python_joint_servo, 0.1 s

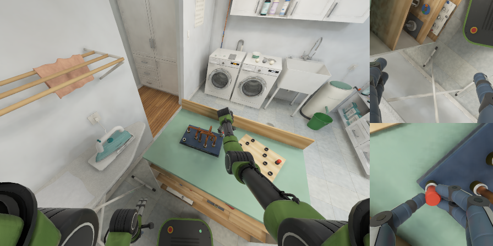R joints 1 42 50 -31 -72 -119, 736 -278 939, -2 5 -100, -54 84 6, 13, tips 0 -15 144, 12 15 147, -12 14 146. L joints 1 -53 141 0 -102 2, 181 225 912, 44 3 -90, -90 -5 -44, 126, tips 0 75 145, 12 -74 147, -12 -74 147. Torso joints 706. Base. Camera 112 3 1711, 68 2 -74, 4 -100 0
right.servo_j([0.015, 0.729, 0.874, -0.548, -1.252, -2.069])
right.gripper.move(0.013)
right.move_thumb(0.000, -0.015, 0.144)
right.move_index(0.012, 0.015, 0.147)
right.move_middle(-0.012, 0.014, 0.146)
left.servo_j([0.025, -0.924, 2.466, 0.006, -1.781, 0.031])
left.gripper.move(0.126)
left.move_thumb(0.000, 0.075, 0.145)
left.move_index(0.012, -0.074, 0.147)
left.move_middle(-0.012, -0.074, 0.147)
torso.move(0.706)
base.move(0.000, 0.000, 0.000)

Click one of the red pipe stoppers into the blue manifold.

right.servo_j([0.015, 0.737, 0.807, -0.562, -1.202, -2.036])
right.gripper.move(0.000)
right.move_thumb(0.000, 0.008, 0.133)
right.move_index(0.012, -0.008, 0.136)
right.move_middle(-0.012, -0.006, 0.136)
left.servo_j([0.024, -0.923, 2.466, 0.006, -1.782, 0.032])
